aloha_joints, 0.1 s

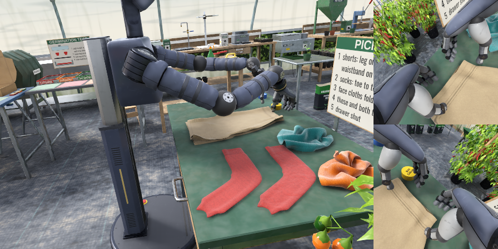R joints 59 12 -46 62 48 -66 16, 692 -40 891, -11 18 -98, 93 36 -4, 56, tips 15 12 124, 21 82 125, 4 82 125, -13 83 122, -28 85 109. L joints 70 22 -71 61 72 -54 14, 693 72 890, -13 -17 -98, -91 42 4, 56, tips 15 -12 124, 21 -82 125, 4 -82 125, -13 -83 122, -28 -85 109. Torso joints 687. Base. Camera 151 -1133 1317, 7 92 -38, 99 -11 -9
[1.224, 0.379, -1.241, 1.062, 1.265, -0.948, 0.245, 0.58, 0.015, -0.012, 0.124, 0.021, -0.082, 0.125, 0.004, -0.082, 0.125, -0.013, -0.083, 0.122, -0.028, -0.085, 0.109, 1.024, 0.211, -0.809, 1.085, 0.845, -1.151, 0.272, 0.58, 0.015, 0.012, 0.124, 0.021, 0.082, 0.125, 0.004, 0.082, 0.125, -0.013, 0.083, 0.122, -0.028, 0.085, 0.109, 0.687, 0.000, 0.000, 0.000]

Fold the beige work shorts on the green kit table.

[1.219, 0.360, -1.244, 1.034, 1.264, -0.948, 0.239, 0.58, 0.015, -0.011, 0.124, 0.021, -0.082, 0.125, 0.004, -0.083, 0.125, -0.013, -0.083, 0.122, -0.028, -0.085, 0.109, 1.027, 0.192, -0.818, 1.049, 0.836, -1.143, 0.266, 0.58, 0.015, 0.011, 0.124, 0.021, 0.083, 0.125, 0.004, 0.082, 0.125, -0.012, 0.083, 0.122, -0.028, 0.085, 0.109, 0.688, 0.000, 0.000, 0.000]
